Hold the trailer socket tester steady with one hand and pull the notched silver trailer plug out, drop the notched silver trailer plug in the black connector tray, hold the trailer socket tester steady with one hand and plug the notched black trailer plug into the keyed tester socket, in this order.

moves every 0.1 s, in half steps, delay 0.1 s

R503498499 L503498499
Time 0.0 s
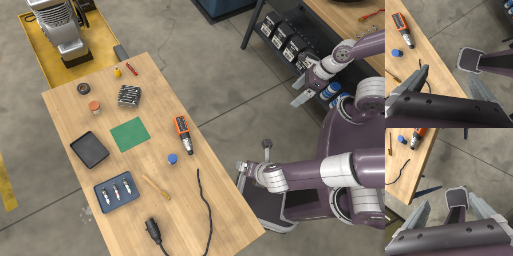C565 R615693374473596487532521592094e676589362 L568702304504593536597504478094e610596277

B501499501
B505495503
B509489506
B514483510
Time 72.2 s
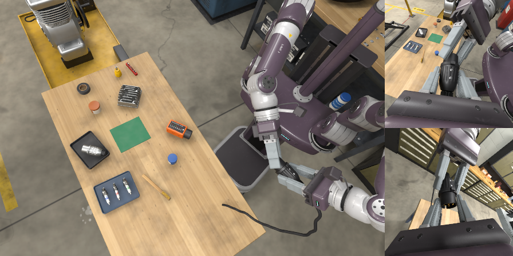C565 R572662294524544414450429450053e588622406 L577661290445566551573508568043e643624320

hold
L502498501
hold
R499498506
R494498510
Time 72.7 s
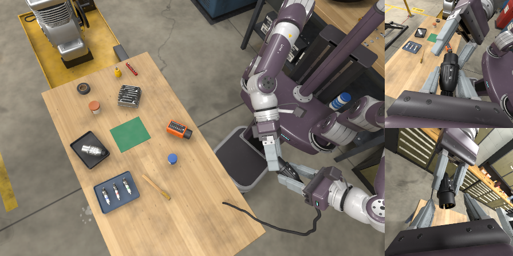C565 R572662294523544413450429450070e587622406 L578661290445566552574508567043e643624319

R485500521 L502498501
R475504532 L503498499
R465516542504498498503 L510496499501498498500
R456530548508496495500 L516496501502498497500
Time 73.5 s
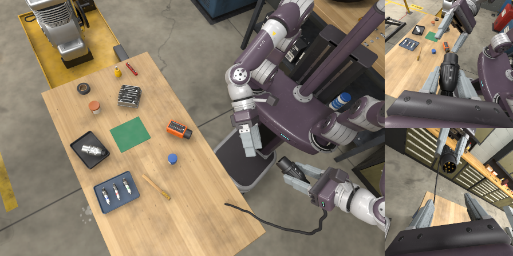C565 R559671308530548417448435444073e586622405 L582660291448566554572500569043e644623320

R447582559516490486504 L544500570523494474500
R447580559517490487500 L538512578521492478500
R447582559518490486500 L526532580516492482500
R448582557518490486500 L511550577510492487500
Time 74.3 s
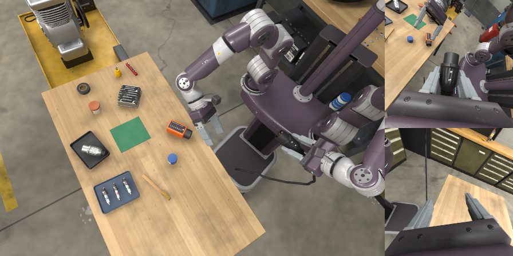C565 R536705332552555435447461425077e557633394 L589675319455564563561470573043e652620337

R446580556516490486500 L452586539492492505500
R448580557517490487500 L450588535492490505500
R450580558517490487500 L445590534492490505500
R450580558517490487500 L445588532491490506500
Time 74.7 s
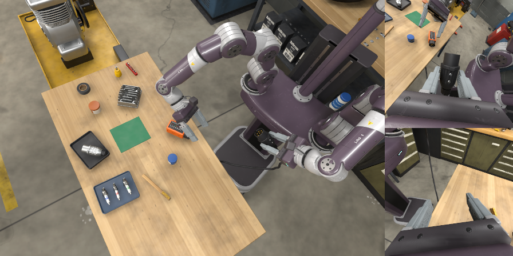C565 R524722344563556446450476417081e539646393 L579694327451565558557475578043e650623336

R448580557517490487503 L445586532491490506500
R449576555517490487500 L445584532493490507500
R455570552515490488500 L442584532493490507500
R464558543513494491500 L440584531492490505500
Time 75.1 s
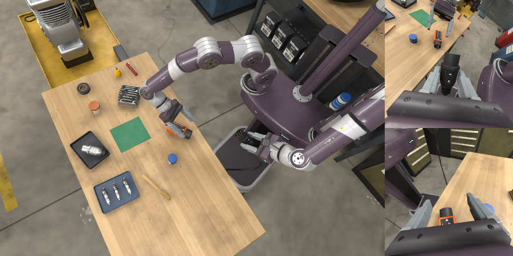C565 R513738356572555458455491411084e524663393 L566712334445566551553481582043e640627332

R476542530509496494500 L442584532492490505500
R487526518507496497500 L442582532492490505500
R495512508 L441580529492490505500
L437580529494490506500
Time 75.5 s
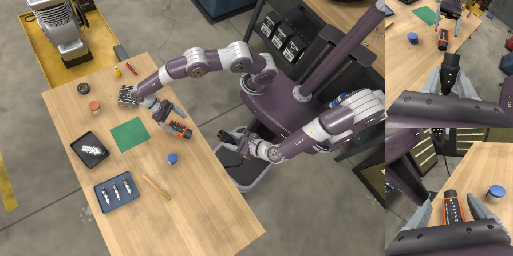C565 R507748363577553464458499409084e517677395 L552730341440567544548486587043e626637331

R502500501 L439578526494492506500
R502498501500500500500 L446574523495492504500
L455568519496492502500
L471554512496494502500
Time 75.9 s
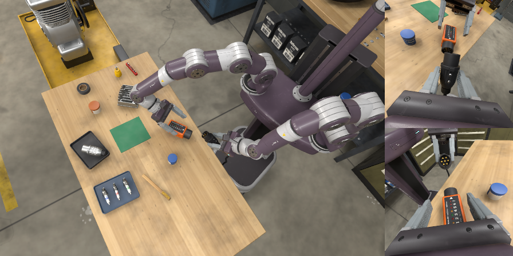C565 R506749363577553465459500409084e517677395 L538747347436567539543490589043e613651333

L484540507
L496526502
L500514500
hold
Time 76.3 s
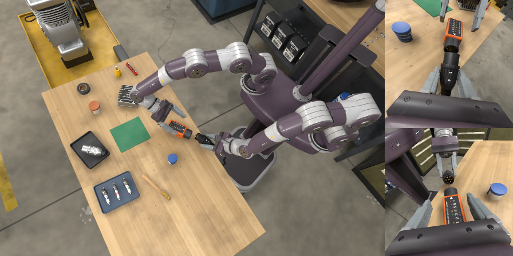C565 R506748363577553465459500409084e517677395 L534757349435567536541491591043e608659334

hold
L503500499
hold
hold
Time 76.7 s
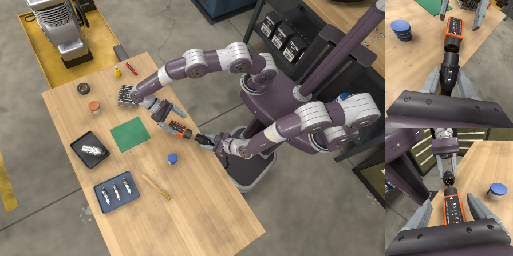C565 R506748363577553465459500409084e517677395 L534757349435567536541491591042e607660334

hold
R504498498
hold
R504498498
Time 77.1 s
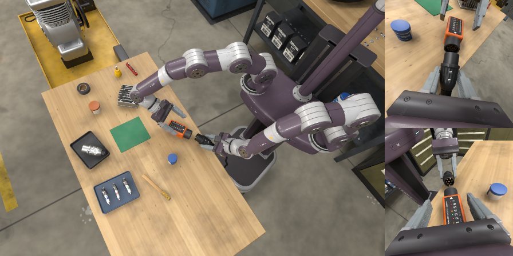C565 R506748363577553465459500409084e517677395 L534757349435567536541491591042e607660334

hold
hold
hold
hold
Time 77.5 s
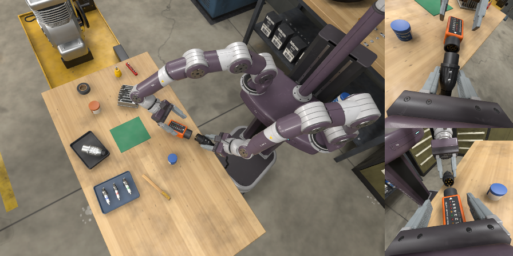C565 R507748363577553465459500409084e517677395 L534757349435567536541491591042e607660334

hold
hold
hold
hold
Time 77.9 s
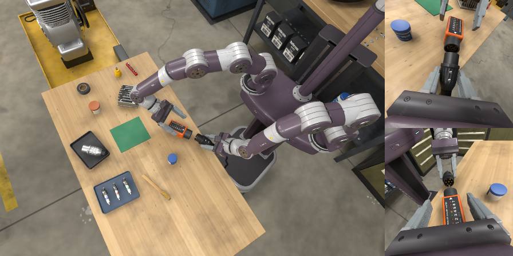C565 R507748363577553465459500409084e517677395 L534757349435567536541491591042e607660334

hold
hold
hold
hold
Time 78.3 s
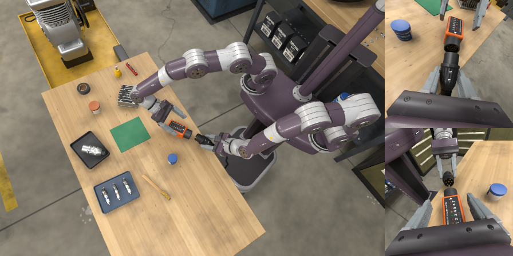C565 R507748363577553465459500409084e517677395 L534757349435567536541491591042e607660334

hold
hold
hold
hold
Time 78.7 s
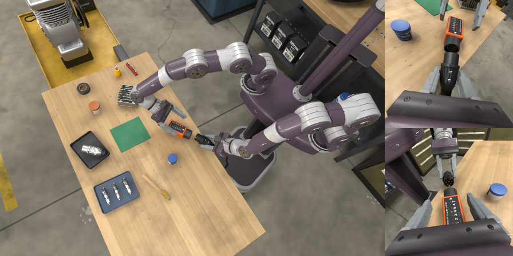C565 R507748363577553465459500409084e517677395 L534757349435567536541491591042e607660334

hold
R503508499 L500498500
R506518499 L499498502499500502500
R507528497 L494500501496500502500
R507534497500498500492 L493502503
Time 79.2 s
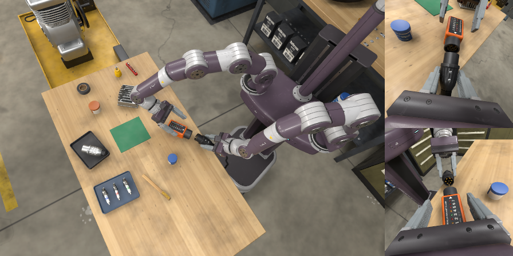C565 R507750363577553465459500409084e516679394 L533757349435567536541492591042e607660334

R507538497 L492502505496500502500
R505534496 L491502504496500502500
R504522498 L493502503496502502500
R503510499500500500460 L496502502
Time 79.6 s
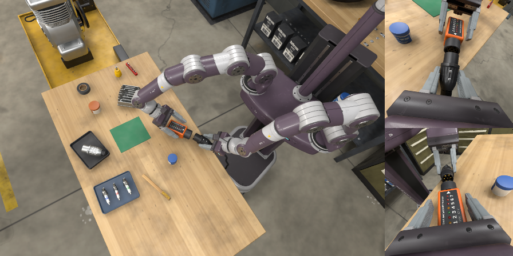C565 R508758362578553466460500409076e515685394 L531758350434567534541495591042e607661335

R502504501500500500460 L499504502499500502500
R503502502499500502490 L499504502
R503502499499500502490
R503502499500500500490 L502502501498500499500
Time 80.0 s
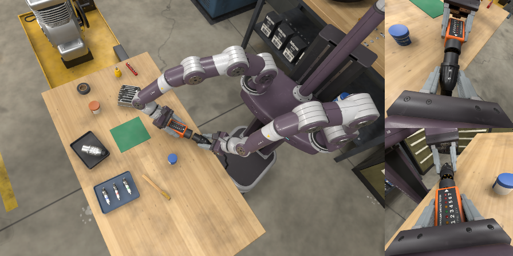C565 R508760362578553465460499409056e515686393 L530758350433567534542496591042e606662336

hold
hold
hold
hold
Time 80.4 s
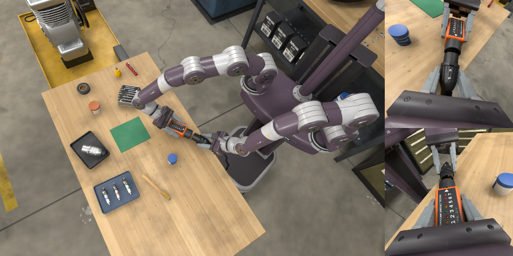C565 R508760362578553466460500409056e515686393 L530759350434567533542497591042e606662336

hold
hold
hold
hold
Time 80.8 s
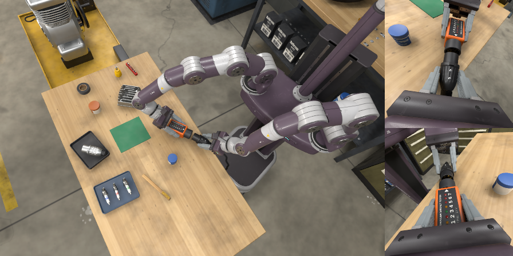C565 R508760362578553466460500409056e515686393 L530759350434567533542497591042e606662336

hold
hold
L502500501498500496500
L502500501496500495500
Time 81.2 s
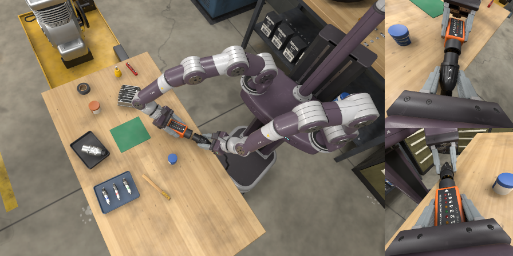C565 R508760362578553466460500409056e515686393 L530759350434567533542497591042e606662336

L502498501495500492500
L501496503493502489500
L499496502491502487500
L499494502493500489500
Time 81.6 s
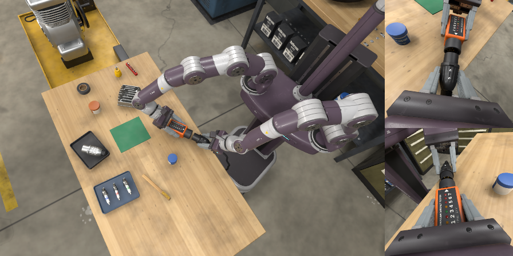C565 R508760362578553466460500409056e515686393 L530759350438572531542497591042e605660337

L500494500494500491500
L502496501497500493500
L502496501498500496500
hold
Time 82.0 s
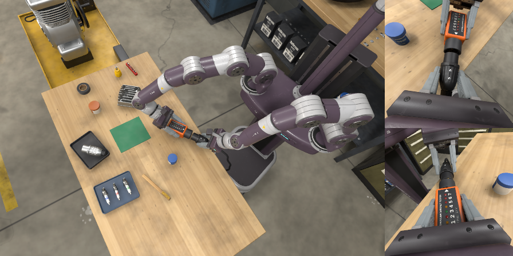C565 R508760362578553466460500409056e515686393 L530758351443578528542498591042e603657338

hold
hold
hold
hold
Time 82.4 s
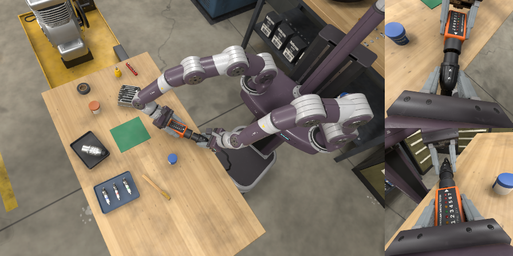C565 R508760362578553466460500409056e515686393 L530758351444578527542499591042e602657338

L504498498
hold
hold
hold
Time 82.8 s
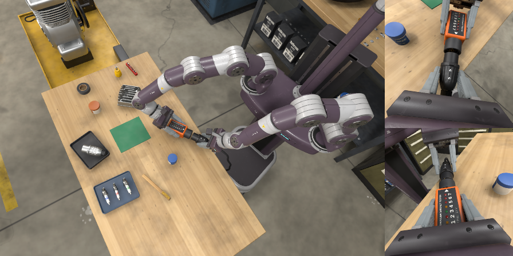C565 R508760362578553466460500409056e515686393 L530758350444578527542499591042e602657338

hold
hold
L500498500499500497500
L499498502
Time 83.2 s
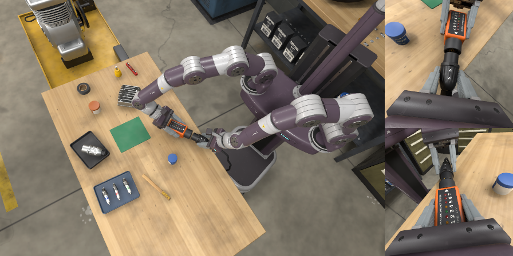C565 R508760362578553466460500409056e515686393 L530758350444578527542498591042e602657338

L495498504
L492498505501500498500
L490498505
L490498505
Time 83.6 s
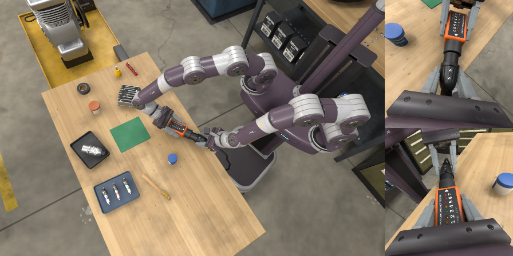C565 R508760362578553466460500409056e515686393 L528758351446579528542497591042e601656338

L490496505
L487498506
L492498505
L496498502
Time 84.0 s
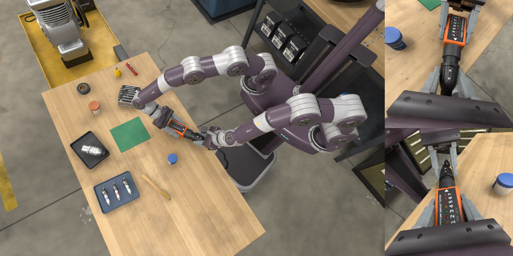C565 R508760362578553465459500409056e515686393 L525758353446579528542497591042e599657339

hold
hold
hold
L496496502
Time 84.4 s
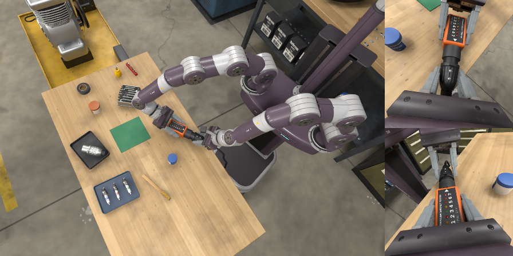C565 R508760362578553465459500409056e515686393 L525758353446579528542497591042e598657339

L491496504
L487498506
L480498509
L480496509
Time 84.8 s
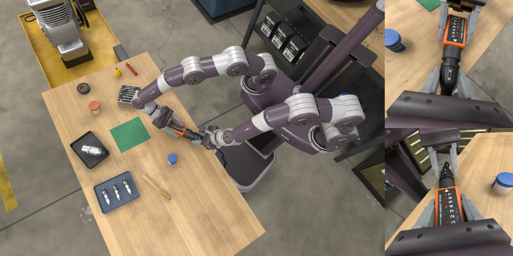C565 R507760362577553465459500409056e515686394 L524758353446580527542497591042e597657340

R510502499 L480496509
hold
hold
hold
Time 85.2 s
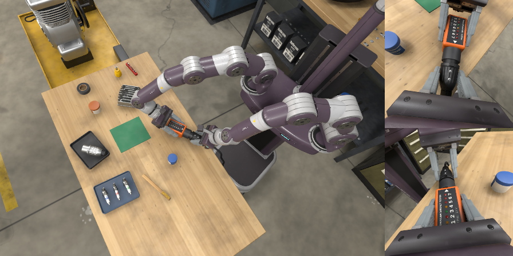C565 R506760362577554465459500409056e515686394 L523758354447580527542497591042e596658340

hold
hold
hold
hold
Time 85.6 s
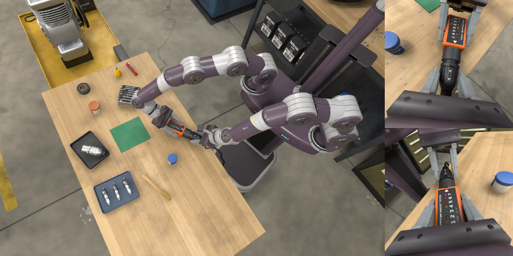C565 R506760362577554465459500409056e515686394 L522758354447580527542497591042e596658340

hold
R516502493499502497500 L489496510501492503500
R517502492499504497500 L491496511501488503500
R519502493499500497500 L489496507501498503500
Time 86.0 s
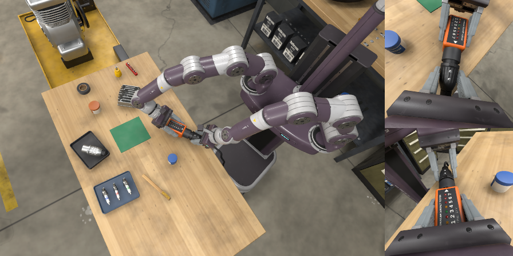C565 R506759362577554465458500409056e515686394 L522758354446580525538498592042e596658341

R519502496499498497500 L488496504502510504500
R520502498499494497500 L486496500502516504500
R522502499499492497500 L486496500502516504500
R520502498499494497500 L488496504502504504500
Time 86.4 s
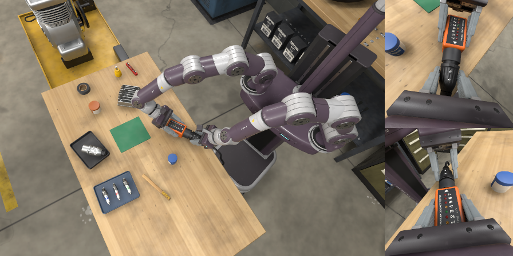C565 R506759362577554465459500409056e515685394 L522758354448580529545497589043e596657340

R518502495499498497500 L491494506501490506500
R516502493498502496500 L492494509500482504500
R514504492498506496500 L492494509500484504500
R516504493499502497500 L491494506501496503500
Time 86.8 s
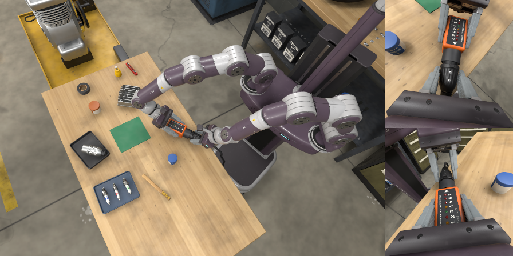C565 R507759362577554465459499409056e515685394 L522758355446580525539498592043e596658341

R517504496501498498500 L490494501502510504500
R517504499501496498500 L488494500502516504500
R519502500499494497500 L488494500501516503500
R517502499498494499500 L489494503501504503500
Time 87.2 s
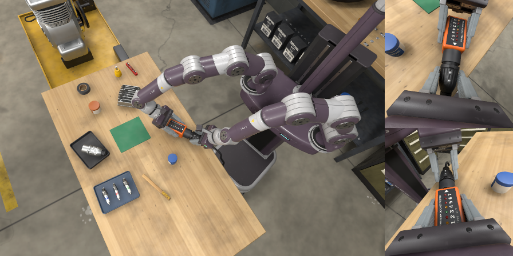C565 R507759362577554465459500409056e515685394 L521758354447580528544497590043e595658340

R515502495498498499500 L491496506502492504500
R513502494498502499500 L493494507501484506500
R513504491499504497500 L493494507501484503500
R513504494499502497500 L492494505501496503500
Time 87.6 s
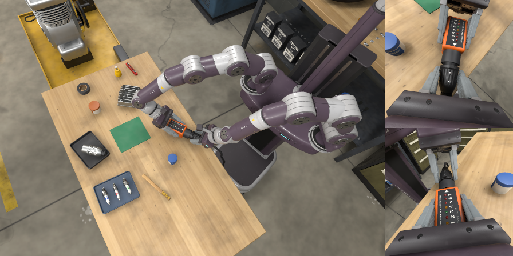C565 R507759362577554465459499409056e515685394 L522758355446580525540498592043e596658341

R514504497501500498500 L492494502502508504500
R516502501500496500500 L489494498502516504500
R516504501498494499500 L489494498501516503500
L492494502501504503500
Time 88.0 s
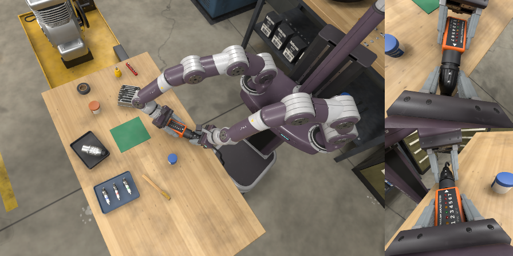C565 R507759362577554465459500409056e515685394 L521758354448580529545497589043e595658340

R514504497501498498500 L492494505501492506500
R512504496500502500500 L493496507502484504500
R511504493500504500500 L495494508501484503500
R512504496499502497500 L492494505501496503500
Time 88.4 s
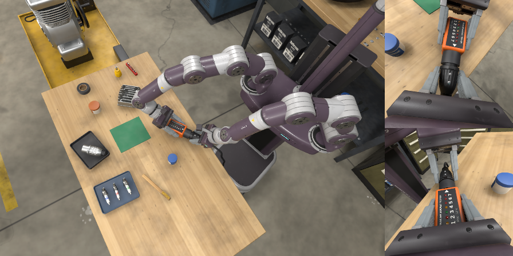C565 R507759362577554465459499409056e515685394 L521758355446580526540498592044e596658341

R513504499501498498500 L492494502501508503500
R514504500500496500500 L489494498501516503500
R515502502500492500500 L489496498502514504500
R514504500500494500500 L492496502502504504500
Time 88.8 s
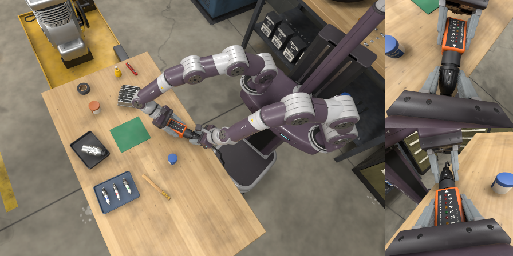C565 R507759362577553465459500409056e515685394 L521758354448580529545497589044e595658340

R513504499501498498500 L492494505501490503500
R510504495499502497500 L494494506501482503500
R510504495501506498500 L495494508500484504500
R512504496500502500500 L493494503500496504500
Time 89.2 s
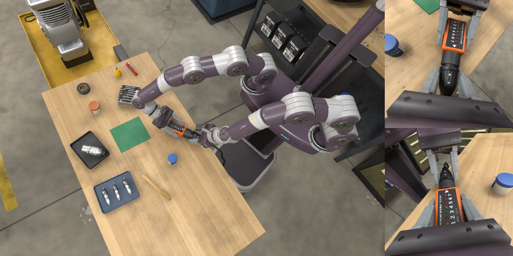C565 R507759362577553465459499409056e515686394 L521758355446580526539497592044e595658341

R513504499500500500500 L493494500501510503500
R514504500500496500500 L492494497501516503500
R513504501500492500500 L492494497501514503500
R514504500500494500500 L493494500501504503500
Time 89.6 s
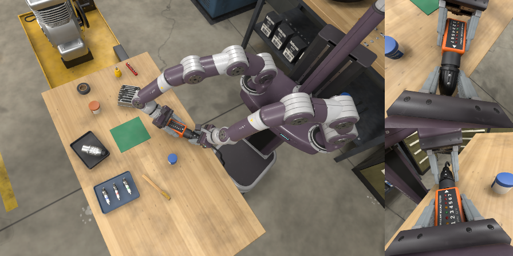C565 R507759362577553465459499409056e515685394 L520758355447580529545497590044e595658340

R511502497500498500500 L495494504501492503500
R510502495500502500500 L496494507501484503500
R509504494500504500500 L497494508501484503500
R510504495501502498500 L495494504501496503500
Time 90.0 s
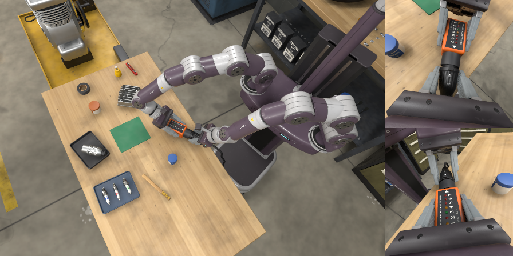C565 R507759362577553465459499409056e515685394 L520758355446580526539497592044e595658341

R511504497501500498500 L493494500501508503500
R513502501500496500500 L492494497501516503500
R513502501500494500500 L490496496501516503500
R513502501500496500500 L493494500500504504500
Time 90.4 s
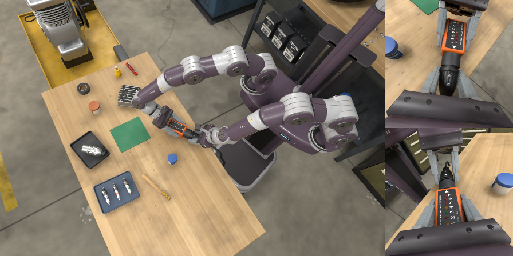C565 R507759362577553465459499409056e515686394 L520758355448580529545497589044e594658340

R511504497500498500500 L495494504500492504500e500500507
R509504496501502498500 L496494507501484503500
R509504494501506498500 L496494507501484503500
R509504496500504500500 L495494504501496503500
